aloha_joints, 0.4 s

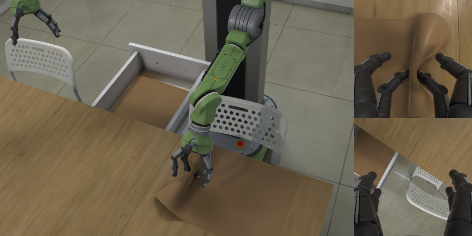R joints 37 23 65 25 134 141 147, 539 -493 1038, 12 9 -99, 57 -82 0, 126, tips 18 -74 147, 18 74 147, -18 74 147, -18 -74 147. L joints -2 23 25 37 16 -63 110, 721 174 802, 50 -1 -87, 0 -100 1, 80, tips 18 49 147, 18 -48 147, -18 -9 147, -18 9 146. Torso joints 744. Camera 1365 556 1904, -57 -36 -74, -44 89 -9
[-0.041, 0.396, 0.433, 0.641, 0.283, -1.107, 1.919, 0.64, 0.018, 0.049, 0.147, 0.018, -0.048, 0.147, -0.018, -0.009, 0.147, -0.018, 0.009, 0.146, 0.639, 0.396, 1.142, 0.428, 2.333, 2.467, 2.566, 1.00, 0.018, -0.074, 0.147, 0.018, 0.074, 0.147, -0.018, 0.074, 0.147, -0.018, -0.074, 0.147, 0.744]

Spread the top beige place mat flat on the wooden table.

[-0.039, 0.434, 0.375, 0.602, 0.261, -1.032, 1.894, 0.64, 0.018, 0.049, 0.147, 0.018, -0.048, 0.147, -0.018, -0.004, 0.145, -0.018, 0.004, 0.144, 0.638, 0.398, 1.140, 0.427, 2.333, 2.467, 2.566, 1.00, 0.018, -0.074, 0.147, 0.018, 0.074, 0.147, -0.018, 0.074, 0.147, -0.018, -0.074, 0.147, 0.743]
